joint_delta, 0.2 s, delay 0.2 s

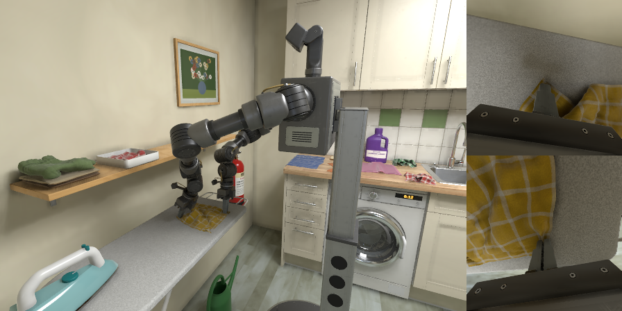R joints 64 -7 -106 70 -62 -18 -16, 424 69 894, 0 12 -99, 2 -99 -12, 2. L joints 71 24 -120 81 -32 -33 -42, 597 210 896, 47 -2 -88, -4 -100 0, 0. Torso joints 947. Base. Camera -136 1072 1451, 44 -87 -23, -89 -46 -1

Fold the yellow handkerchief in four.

R500499500498500501499498 L489508515465493483534500 B500500500
